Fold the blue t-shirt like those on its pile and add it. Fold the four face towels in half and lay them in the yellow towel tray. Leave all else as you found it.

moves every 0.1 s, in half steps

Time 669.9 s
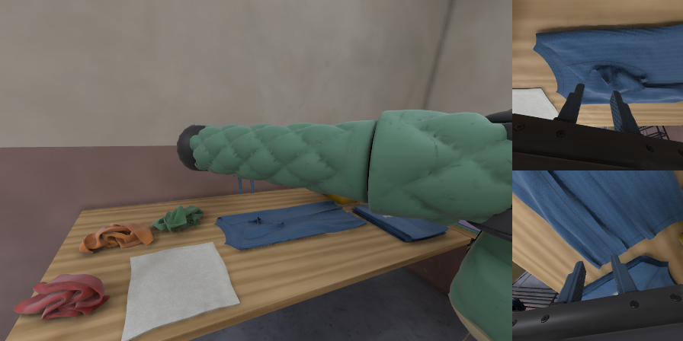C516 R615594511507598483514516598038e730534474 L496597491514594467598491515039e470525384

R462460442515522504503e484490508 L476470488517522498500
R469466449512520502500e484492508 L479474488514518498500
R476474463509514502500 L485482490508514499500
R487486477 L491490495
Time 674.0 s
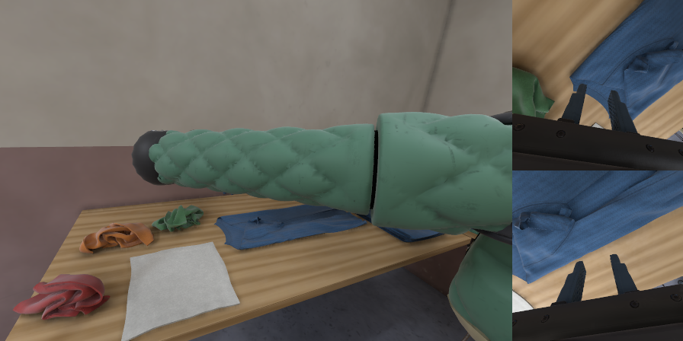C516 R551591464504600501599496512038e675542479 L477598488519598497583483447033e456527363

R449504467503534500500 L492506497508516496500
R448506469503532500497e432512486 L492506497508516496500
R448506469503532500500e430510485 L492506497507514498500
R450508470503534500500 L492506497507514498500
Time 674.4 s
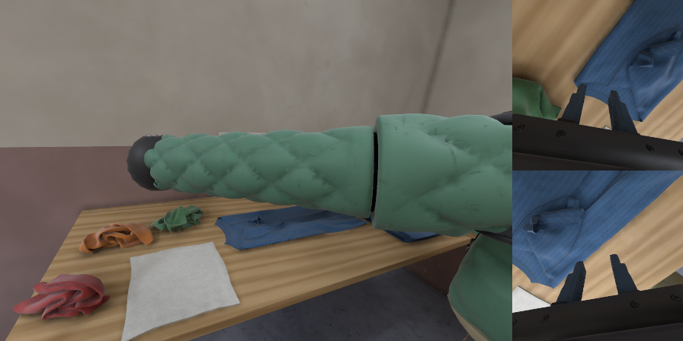C516 R539593458505600502599495486038e661545477 L475601488521598500575484436033e455529361

R452512470504532498500 L492508497510514497500
R451514471504532498500 L492510497510514497500
R450516470503532500500 L492510497508514496500
R450518470503532500500 L494510498508514496500
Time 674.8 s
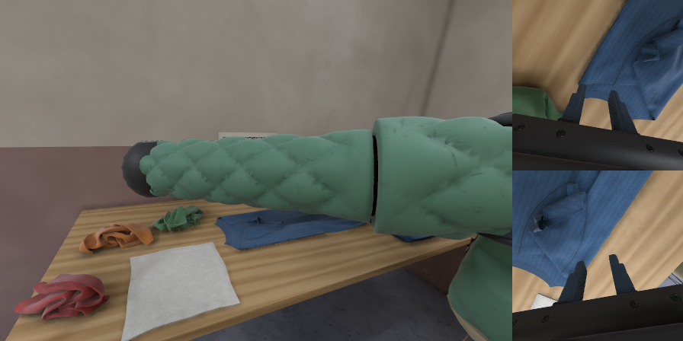C516 R528596452508600503592494461035e648549472 L472603487524597504568487427033e454532358

R450520470506534499500e433516472 L495512496508514499500
R453520473506532499500e436512472 L495512496508514499500
R453522473506532499500 L494512498510514497500
R454524471506532499500 L494514498510514497500
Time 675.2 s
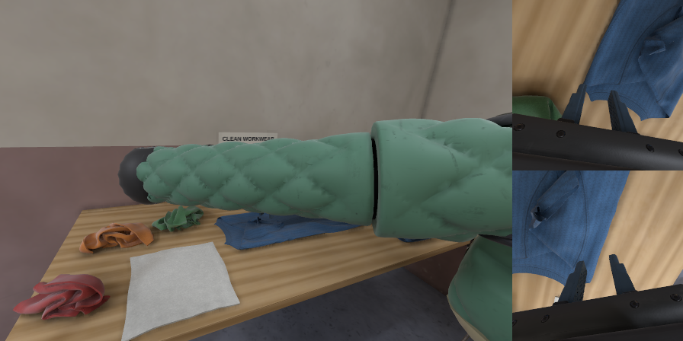C516 R516602446510599504579495439035e635552467 L470607487526596508559491420033e454535356

R452526470506532499500 L494516495507514498500
R450526473506532499497 L495514496507514498500
R450526473507532498500 L497514498508514499500
R453528473507532498500e435512456 L495516496508514499500
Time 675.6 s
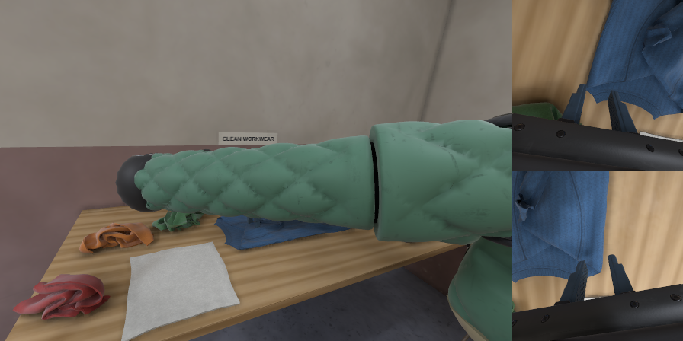C516 R504608440513599505561496421032e622556459 L469611486529595511549495413033e453538354

R454528474507532501500e435510456 L497516495510514497500
R458524479506530499500 L498514496508512499500
R468518482506522499500 L498510499506508499500
R482510488504514501500 L501504498504506498500
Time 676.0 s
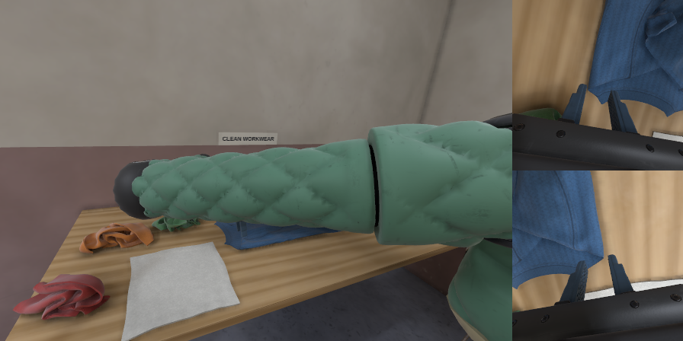C516 R495614435516599507542499409032e612558451 L467615486531594513541499409033e453540353

L502500497e509508517
hold
hold
hold
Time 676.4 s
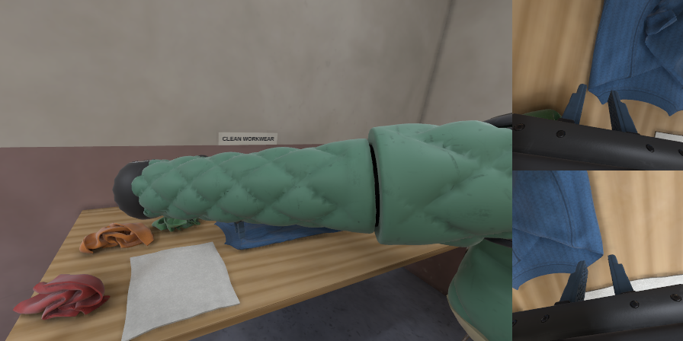C516 R494615435516599507540500408032e611559450 L467616486532594514540500408033e453540352

hold
L503496500
hold
hold
hold
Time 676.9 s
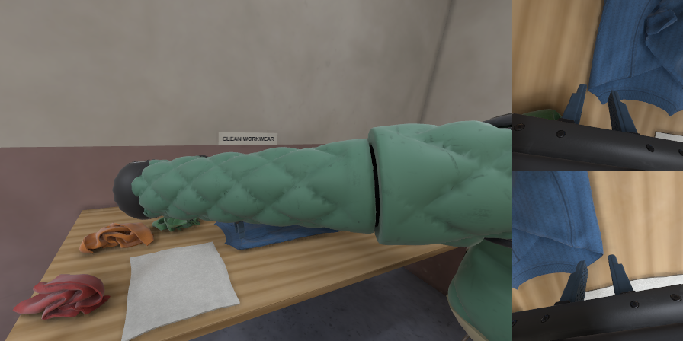C516 R494615434516599507540500408032e611559450 L467616486532594514540500408033e453540353

R503506500500498500500 L506504499499500502500
R506516499502498501503 L507514501497500500500
R509526502504496501500 L510524503496500499500
R511534506506496502500 L510530503496502499500
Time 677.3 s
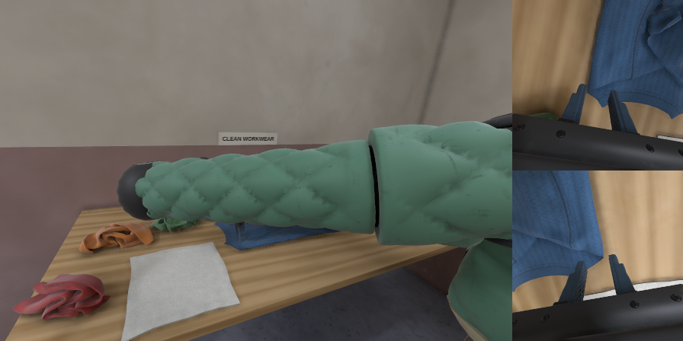C516 R494619435515598509542502409035e612561450 L468619486532594512540498408033e455542355

R510538503506496502500 L510534503496502499500
R510536503503494502500e496512492 L510532503496502499503
R509530502503496502500 L512526502496500499500
R507520501503498502500 L508518499496500499500
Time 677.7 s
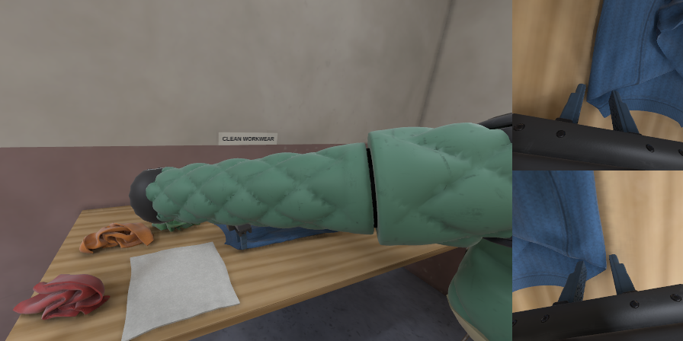C516 R496627436513598512545505411035e614563450 L470627487534594508539494408036e457545358

R504508498 L504508498
L503498500
hold
hold
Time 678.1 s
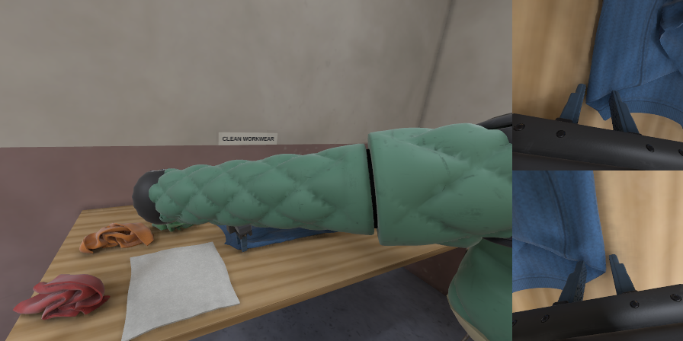C516 R496629436513598513545506411035e614564450 L471628487534594507539493408036e458546359

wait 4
R504496498
hold
hold
hold
R503498500 L504498498
R503500500 L504500498
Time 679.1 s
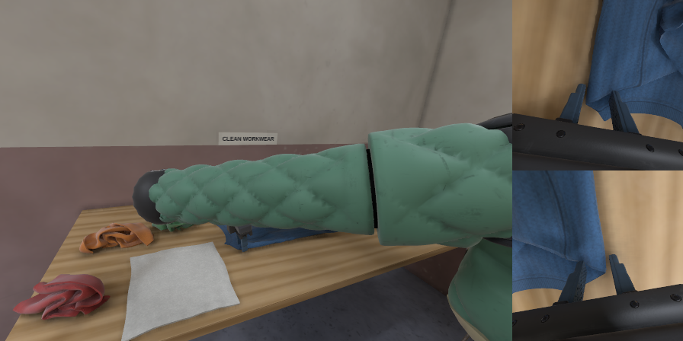C516 R496629436513598513545506411035e614564450 L471629487534594507539493408036e458546359

R504502501 L504502498
R506502499 L504502501
R504502498 L504502501
R503502500 L506500499
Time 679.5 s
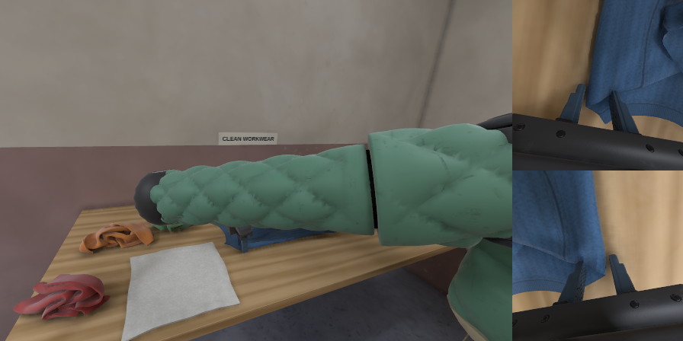C516 R497630436513598513545506411035e615565450 L471630487534594507539493408036e458547360

R503502500 L504500498
R503502500 L504502498
R503502500 L504502498
R503504500 L506502499
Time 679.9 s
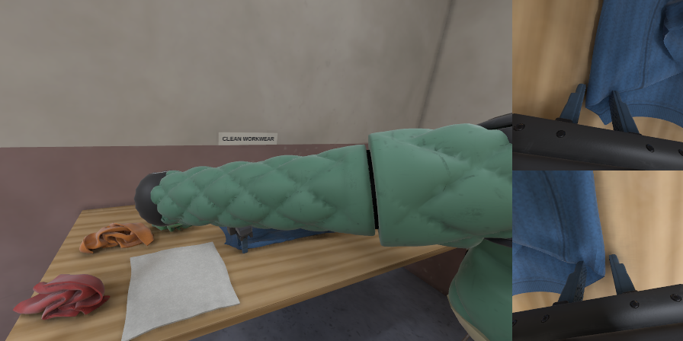C516 R497631436513598513545506411035e615565450 L471631487534594507539493408036e459547359

L506504499
R503502500
R503502500500500500497 L504502498500500500495
R502502501 L505502497
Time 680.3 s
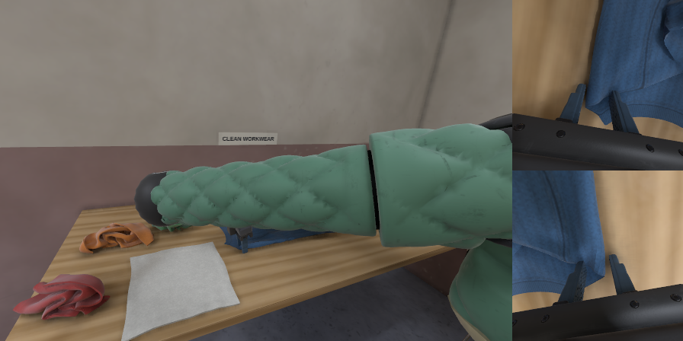C516 R497631436513598513545505411033e615565450 L471631487533594508539494408037e459548359

hold
L505502497
R502502504502500501495 L505502497498500499493
L507502495
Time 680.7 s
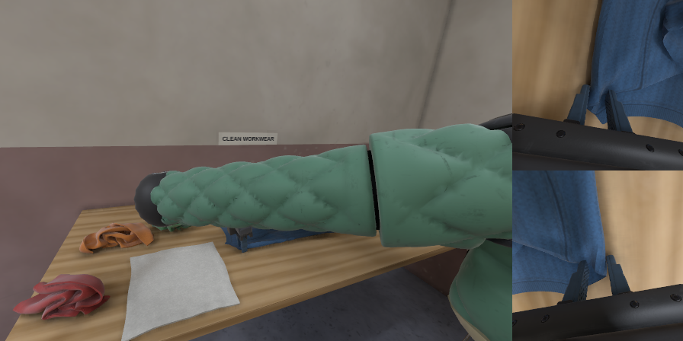C516 R497631437513598513545506411028e615565450 L472631487534594508539493408025e459548359

R502502504501500498497
L505502497
R502502501500500500497 L507502495499502502497
R503502502
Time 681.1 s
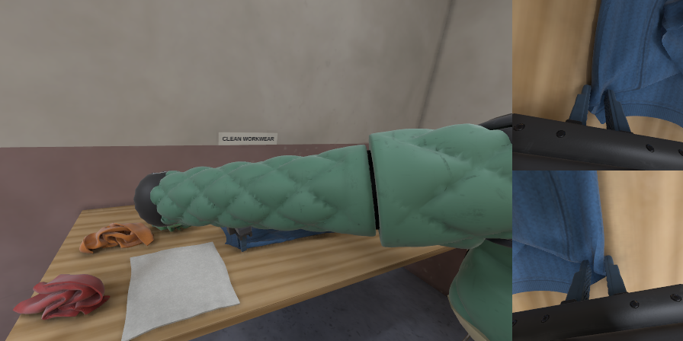C516 R496631437513598513546506411021e614565449 L472631487533594507539493408022e459548359

L505502497500500500500
L504502495
R502502501500500500496 L504502495500500500495
L504502495
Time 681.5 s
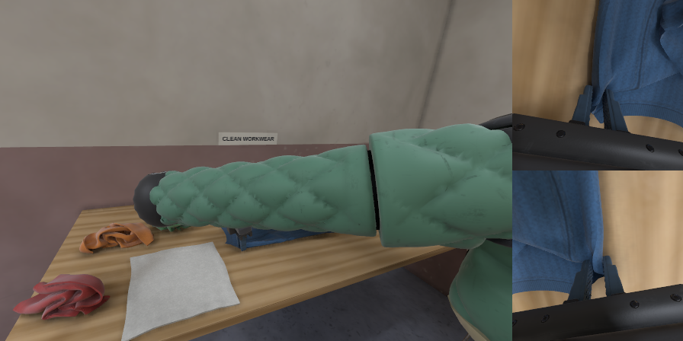C516 R496631438513598513546506411017e614565450 L472631486534594507539493408017e458548359

R502502501 L504502495
hold
R503502502500502500495 L502504497500500500496
R503502502 L504504495
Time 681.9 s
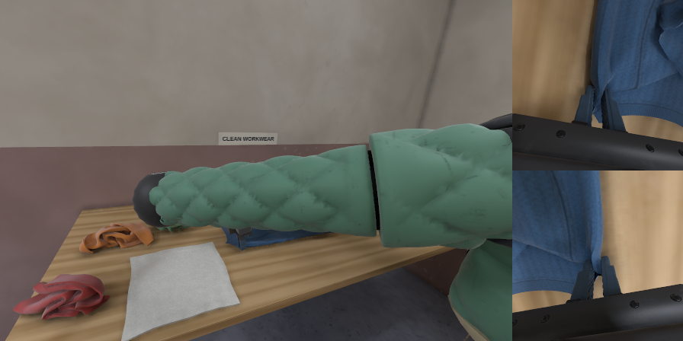C516 R496631438513598513545506411013e614565449 L472631486534594507538493408013e458548359

R502502501 L504504495
hold
R502502501500500500497 L504502495500500500496
R503502502500500500497
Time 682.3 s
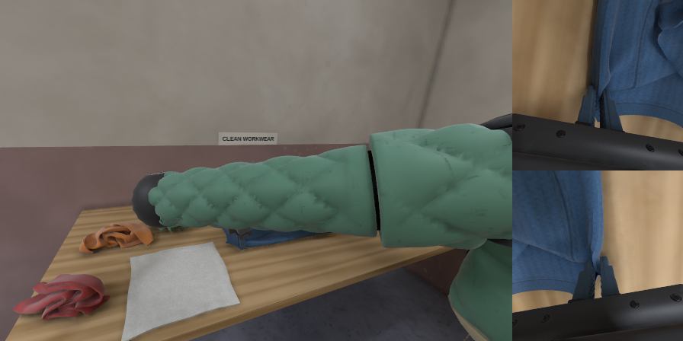C516 R496631438513598513545506411010e614565449 L473631486534594507538493408008e458548358

L504504495
R502502501
R502502501500500500497 L504504495499500502497
R502502501
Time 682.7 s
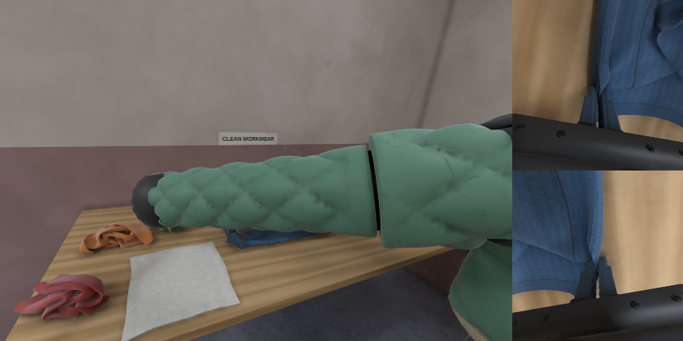C516 R496631439513598513545506411006e614565449 L473631485534594507539493408005e458548358

L504504495
R503502500
R502502501 L502502494
R502502501500500500490 L503504492500500500490
R502500501
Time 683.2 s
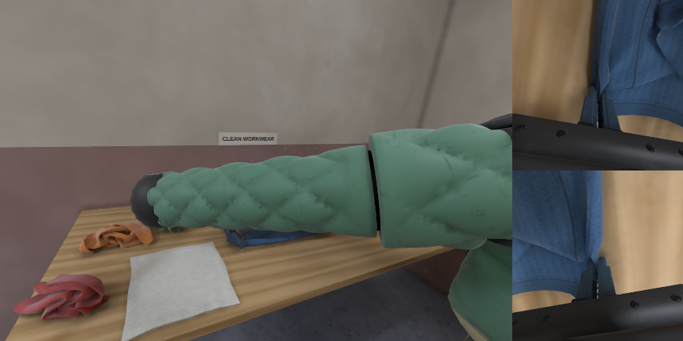C516 R495631439513598513545506411004e614565449 L473631485534594507539493408004e458548357

R503502500
R503502500
L504502495
hold
L502504497
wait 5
R503488500499500502500 L502490497499500504500
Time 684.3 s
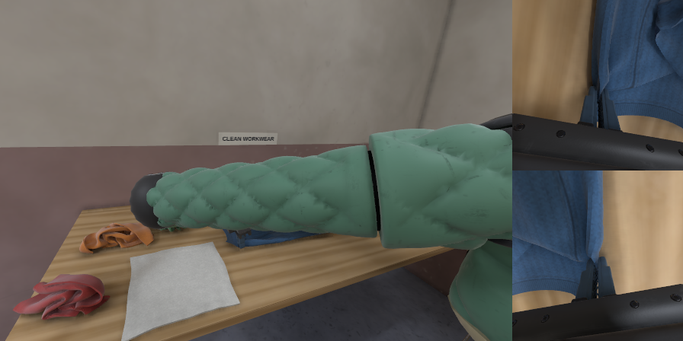C516 R495631439513598513545506411004e614565449 L473631485534594507539493408004e457548357

R503472500496498505500 L502476497498500509500
R504454498494498508500 L502454497496500515500
R504440498493500509500 L504438498495500519500
R504432498491498511500e510486513 L506432499494500521500
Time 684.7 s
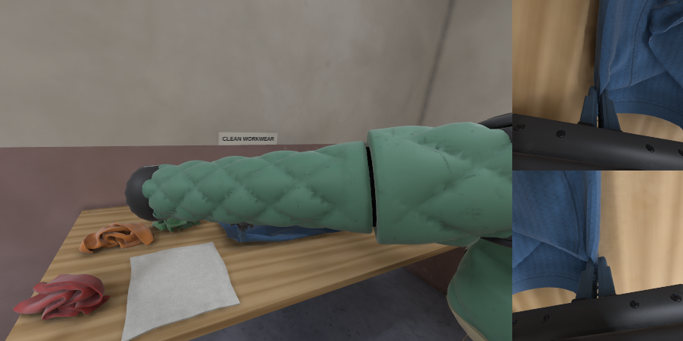C516 R496622440508599509545505411004e617563453 L473623485524597505539495408004e456542357

R505436497490498513500e509486515 L506436499494500521500
R503438500490498513500 L506436502493500522500
R503438500492498514500 L506436502493500522500e509462533
R507434501490500515500 L508434503493500522500e511458537
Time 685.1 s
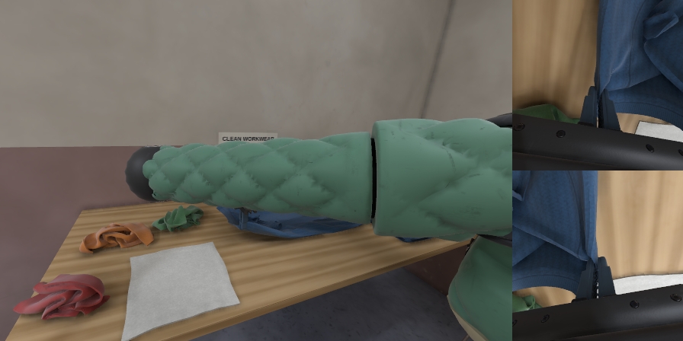C516 R496609440498600503547503412004e622560457 L474609485508600500540497409004e455533360

R510430503489500517500 L510428503493500522500
R513428503488498518500 L515428504491500524500
R516428505488498521500e535500517 L517426504490500525500
R521430506488498521500e538500517 L521428506490500525500
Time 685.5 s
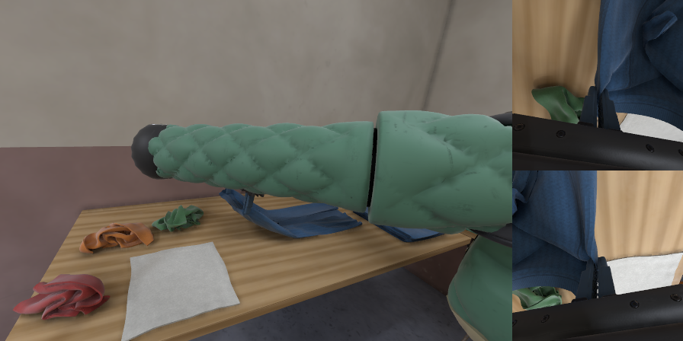C516 R498594441484599494547503412004e631560462 L476594486490599494541498409004e457523366

R522432507488498521500 L521432509493502525500
R524440509489498520500 L524440509491502524500
R524448509489500520500 L525446510491500524500
R527460508491500518500 L524458509491498521500
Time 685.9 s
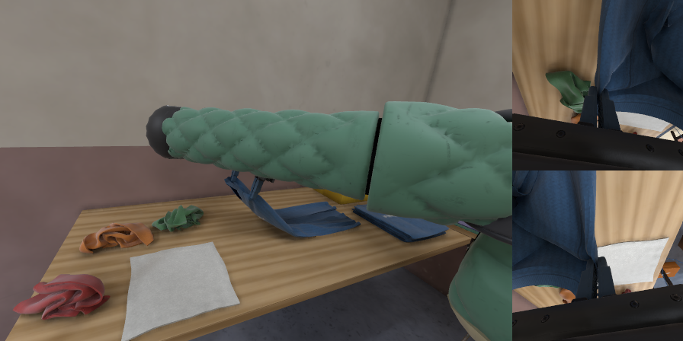C516 R503581443469594486547503412004e641562465 L481581488472595488540500408004e461514373

R528470510492500517500 L528468510492500519500
R530476511493500515500 L531476512493500518500
R533482511493500515500 L533480513493500515500e537490553
R536484513493500515500 L537482514493500515500e542492554
